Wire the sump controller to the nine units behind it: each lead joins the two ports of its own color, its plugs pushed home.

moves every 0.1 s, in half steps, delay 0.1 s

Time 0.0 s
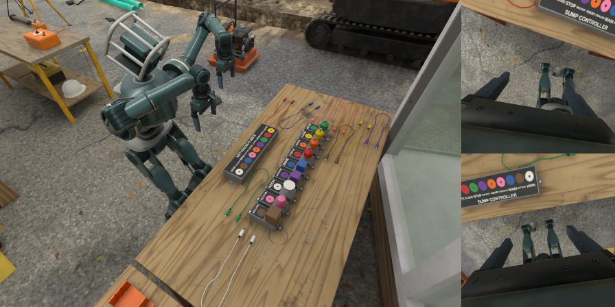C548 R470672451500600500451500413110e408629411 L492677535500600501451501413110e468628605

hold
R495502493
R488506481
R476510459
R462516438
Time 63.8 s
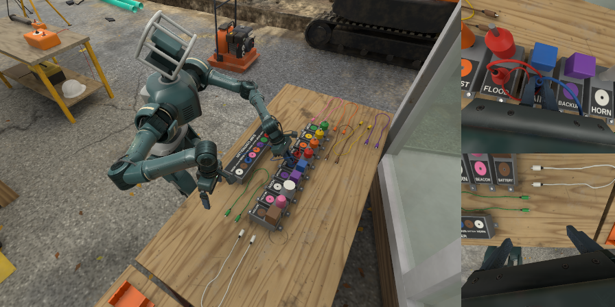C548 R479692375501600500468501405110e408662377 L564732439550580467444500417014e520688531

hold
L498496500
L496484502500498502500
L493468505499494506500
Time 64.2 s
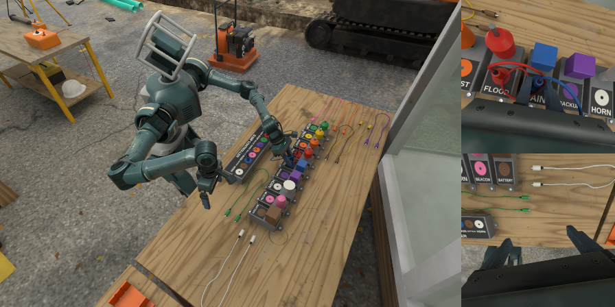C548 R479692375501600500468501405110e408662377 L564732439550580467444500417025e520688531

L489452507497488512500
L487440507494480519500
L485432507493472529500
L485428505493470533500
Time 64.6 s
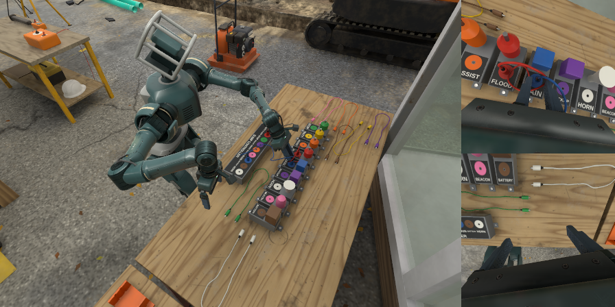C548 R479692375501600500468501405110e408662377 L562722440545584469452494412025e520683531

L488434503495472532500
L492448503495476526500
L494466501496482518500
L496480502497490510500
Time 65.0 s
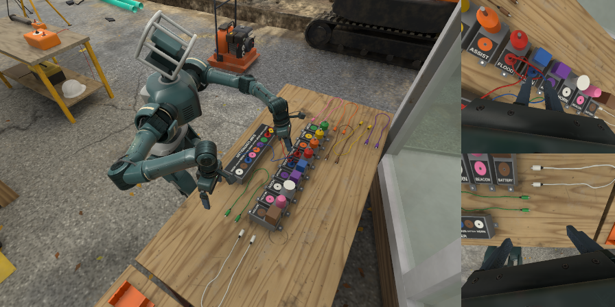C548 R479692375501600500468501405110e408662377 L560709441531591474474481405025e518675526

L498492502500496504500
hold
hold
hold
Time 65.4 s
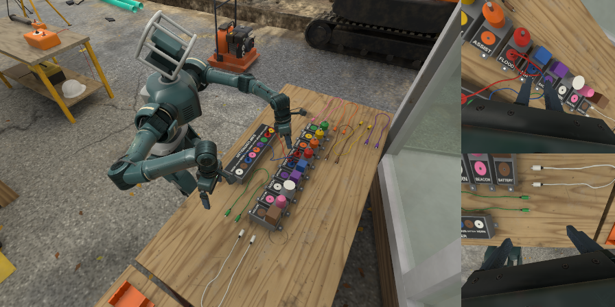C548 R479692375501600500468501405110e408662377 L559706442528592474480479404025e517674524

hold
B499497500
B498492500
B496487500
B495483499
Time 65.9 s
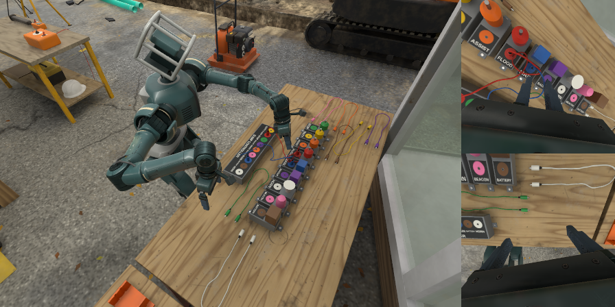C548 R478692373501600500468501405110e407662375 L558706440528592474480479404025e516674523

B494479499
B493475499
B492472499
B491469499
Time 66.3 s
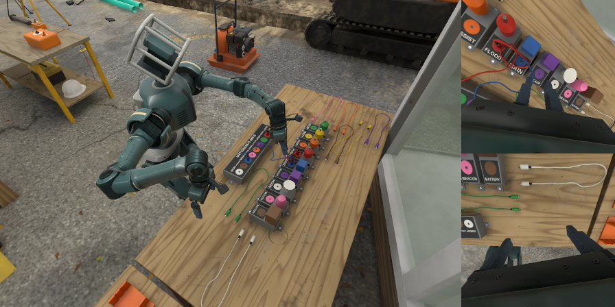C548 R472692365501600500468501405110e402662368 L552706431528592474479479404025e511674515

B490467499
B490465499
B490464499
B489463499
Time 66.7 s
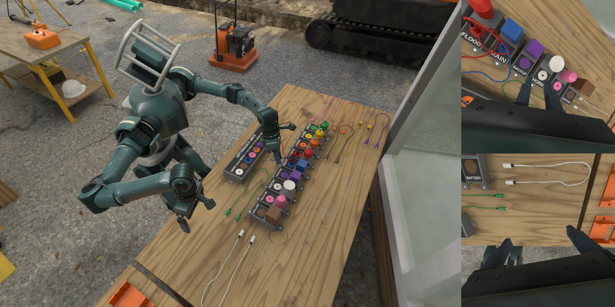C548 R463692352501600500468501405110e393662356 L543706418528592474479479404025e503674503

B489463499
L500498500 B489463499
B489464499
B490465499
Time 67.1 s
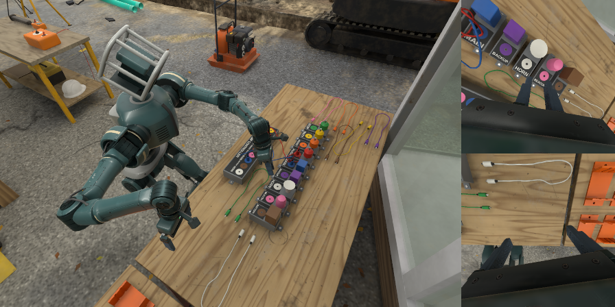C548 R452692338501600500468501405110e383662342 L534706404528592474479479404025e493674489

B491467499
B491469499
B492473499
B493476500
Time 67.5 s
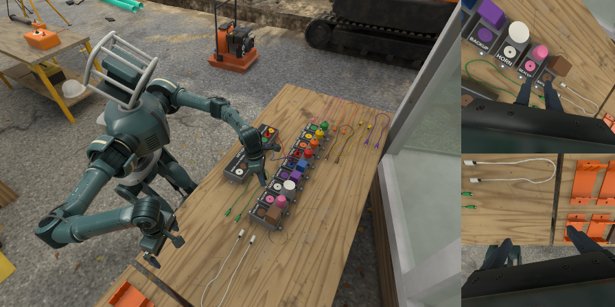C548 R444692326501600501467501405110e374662330 L525706391528592474479479405025e484674476

B494480500
B495484500
B497488499
B498493499
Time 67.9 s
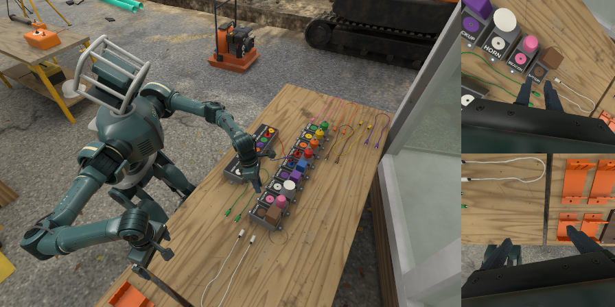C548 R438692319501600501467501406110e368662322 L520706384528592474478479405025e479674468

hold
hold
hold
hold
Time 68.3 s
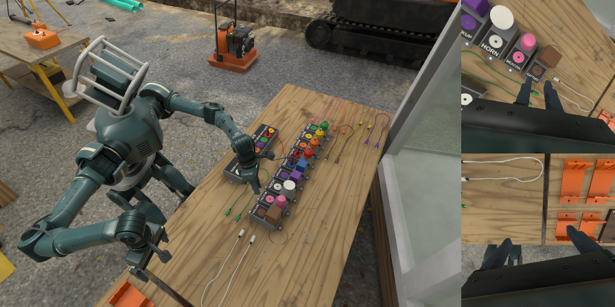C548 R438692318501600500467501406110e367662320 L519706383528592474478479405025e478674466

hold
hold
hold
L498504500500496504500
L494510501499490512500
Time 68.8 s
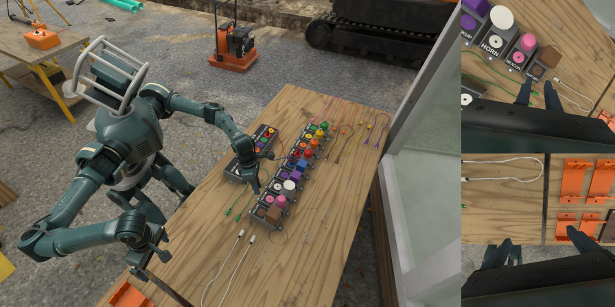C548 R438692318501600500467501406110e367662320 L519706383528592474478479405025e478674467

L490518501496480520500
L486522501493472527500
L480528502492468535500
L476530504492464539500
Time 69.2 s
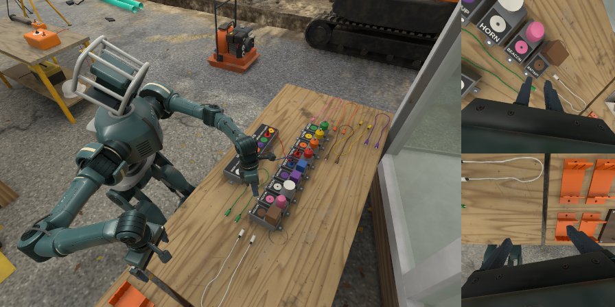C548 R438692318501600500467501406110e367662320 L517710384515595474499474403025e477675465

L474530503494462540500
L474528503494462540500
L474528503492462539500
L473528505492462539500
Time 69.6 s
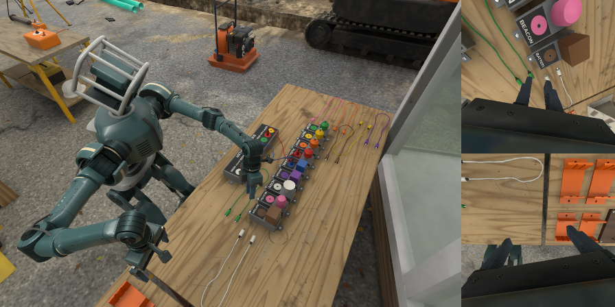C548 R438692318501600501467501406110e367662320 L511716384494595470534474410025e476679464

L476530504492462539500
L478532502494462540500
L482534502494462540500
L486536501492464539500
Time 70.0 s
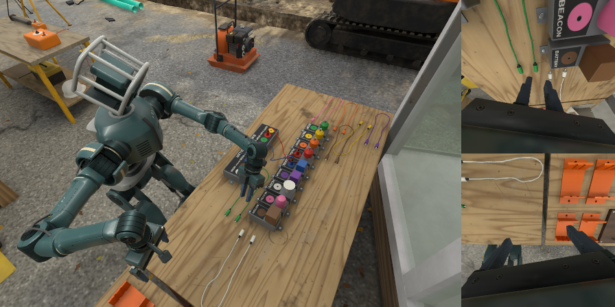C548 R438692318501600500467501406110e367662320 L506722385478590462561482423025e478688468

L490536501493470533500
L490534501495476526500
L494526501498484516500
L496518500499492508500
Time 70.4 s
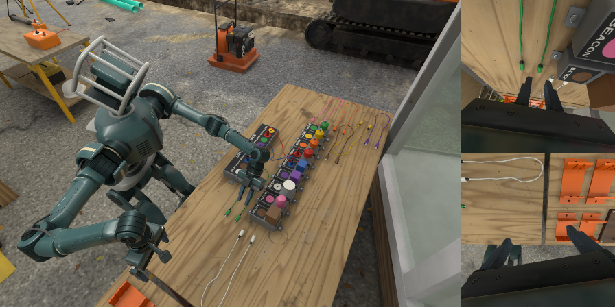C548 R438692318501600501467501406110e367662320 L504731385466580451581499441025e478697472

hold
hold
L500500500
hold
L500502498
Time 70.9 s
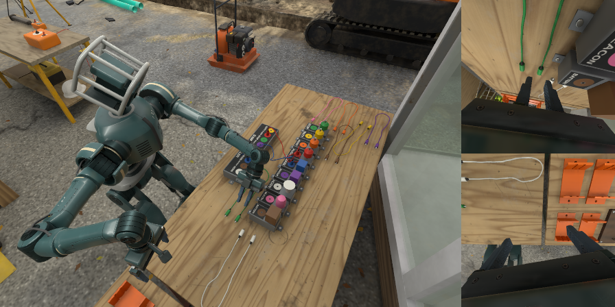C548 R438692318501600500467501406110e367662320 L503732385465579450582500443025e478699473

L497512492
L492524483
L485542472498498500500
L483552466
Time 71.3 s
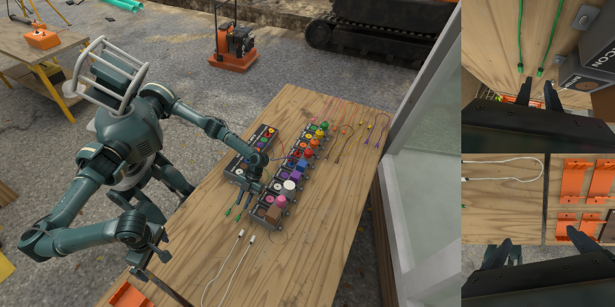C548 R438692318501600500467501406110e367662320 L502736383465579450582500443025e476700471

L485546468500498500500
L490532477
L495516489
hold
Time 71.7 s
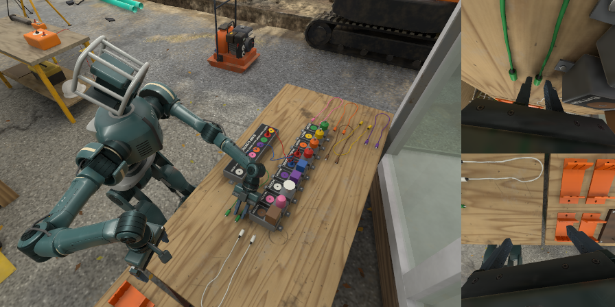C548 R438692318501600500467501406110e367662320 L499744377465579449583500444025e473701465

hold
L500502500
L500504498
L498506496
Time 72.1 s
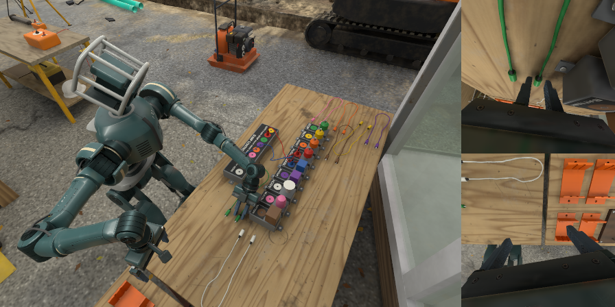C548 R438692318501600500467501406110e367662320 L499745377466579449583500444025e472702465

L497508494
L497510494
hold
hold
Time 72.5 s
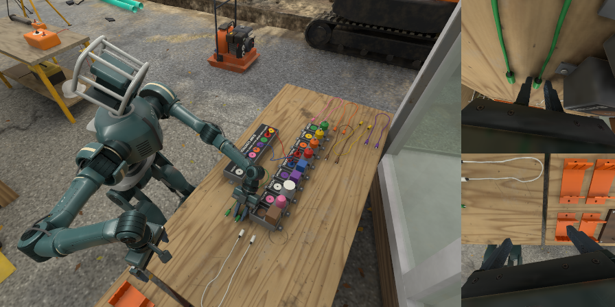C548 R438692318501600500467501406110e367662320 L499746376466579449583500444025e472701464

hold
L500502500500500500475
hold
hold
hold
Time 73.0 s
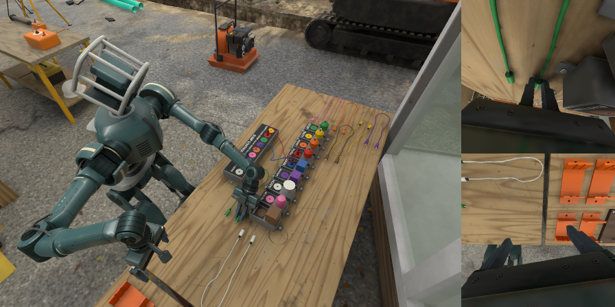C548 R438692318501600500467501406110e367662320 L499746375466579449583500444015e471701463

hold
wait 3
L498488500500502498500
L498468500499504494500e512494517
L502438502495508485500
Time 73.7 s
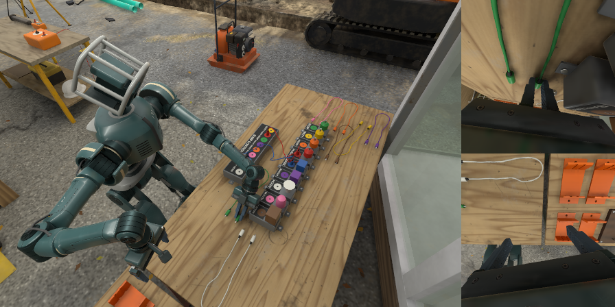C548 R438692318501600501467501406110e367662320 L498746376466579449583499444014e472701464

L502416504494514475500
L503394506494520465500
L503382510492524459500
L505374515492524457500
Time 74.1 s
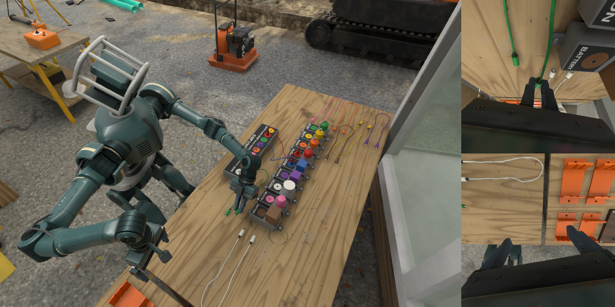C548 R438692318501600501467501406110e367662320 L499728376476582448575482436014e477698470

L506374517493522455500e525440527
L511380529495520455500
L516386544497518455500
L524394563499516454500
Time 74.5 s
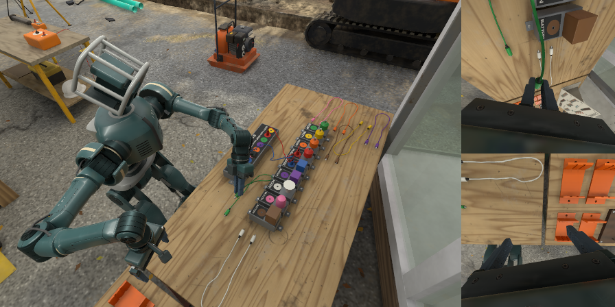C548 R438692318501600501467501406110e367662320 L500701381496584446553457427014e482686476

L528400575501514452500
L530406583503512454500
L531416588505510454500
L533446592508510457500e510476577
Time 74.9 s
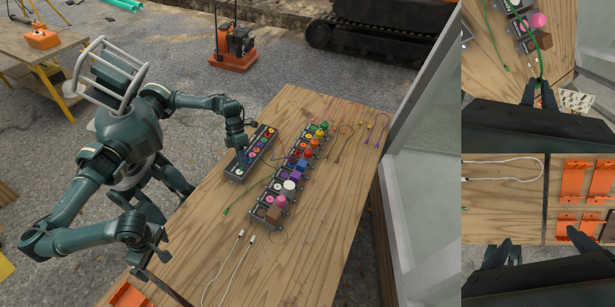C548 R438692318501600501467501406110e367662320 L506679397520581445527442423014e486676489

L536478596512510461500e507488587
L538516602516508465500
L539546607517506468500
L541562609521506468500
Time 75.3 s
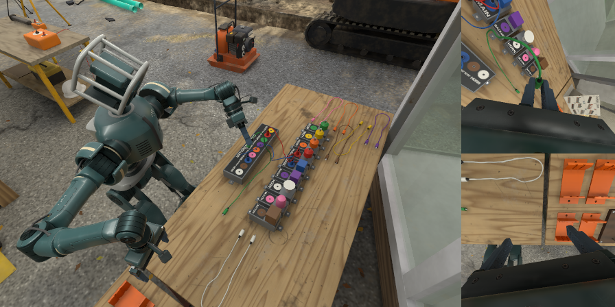C548 R438692318501600501467501406110e367661320 L514673418541576449503443418014e488674508

L541564609523506470500
L539566611523506474500
L539566611523506476500
L539566609523504476500e454520600
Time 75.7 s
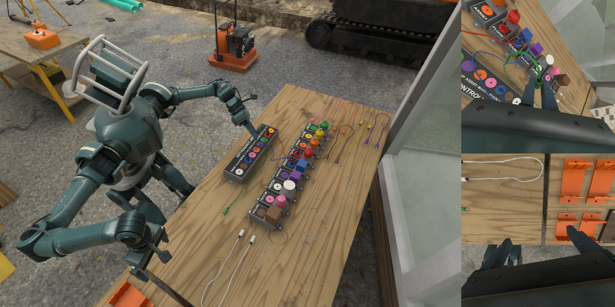C548 R438692318501600501467501406110e367662320 L523687441556572459488458410014e483683531

L539566609523504476500
L539566609524506478500
L537566606524506480500
L531574594522506482500
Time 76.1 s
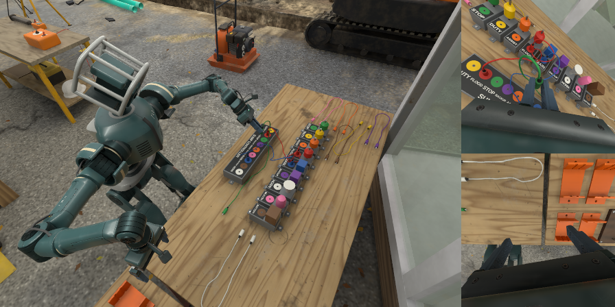C548 R438692318501600501467501406110e367662320 L532701465568567469478478405014e472687551

L522582575522508484500
L513584548517510488500
L505578527513508491500
L499558512509506495500
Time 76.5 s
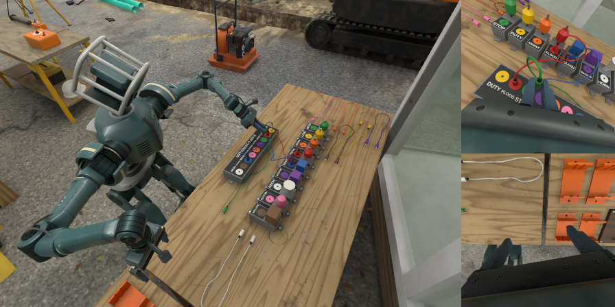C548 R438692318501600501467501406110e367662320 L537718481574562474470495405014e461689562

L498536504
L498514502
L500504500500500500500
hold
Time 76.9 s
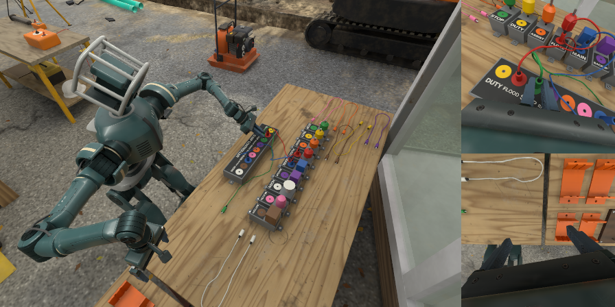C548 R438692318501600500467501406110e367662320 L537727482574562474468500405014e459691563

hold
L502504500
L502506500
L502506500502500500500
hold
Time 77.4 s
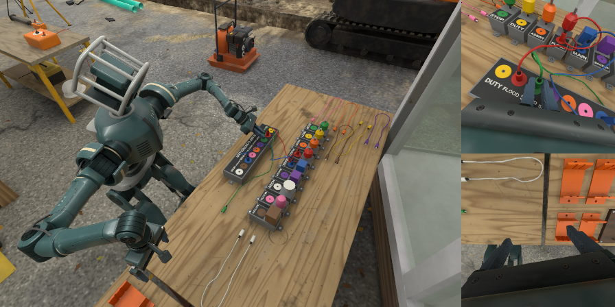C548 R438692318501600500467501406110e367662320 L537728482574562474467500405014e459692563

hold
hold
L500502502
L500508502
L500512502
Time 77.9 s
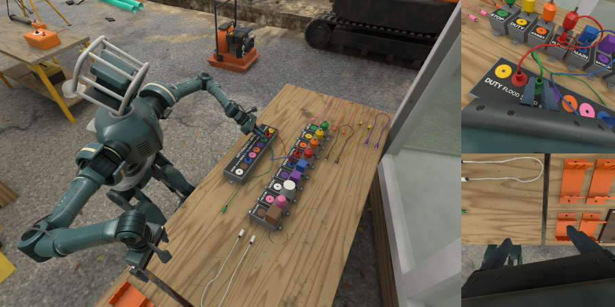C548 R438692318501600500467501406110e367662320 L537729483574562475467501405014e459692563

L500514500
L500518500
L500520500
L500524500
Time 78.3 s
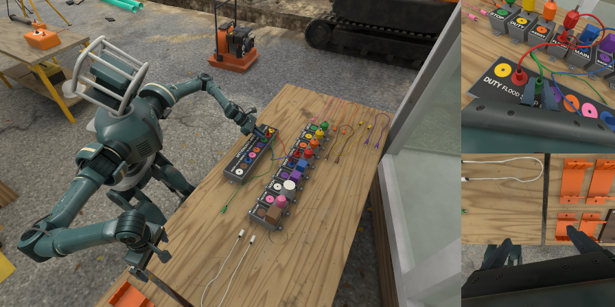C548 R437692318501600500467501406110e367662320 L537730483575561475467501405014e459692563

L500528500
L500534500
L500536500
L500534502
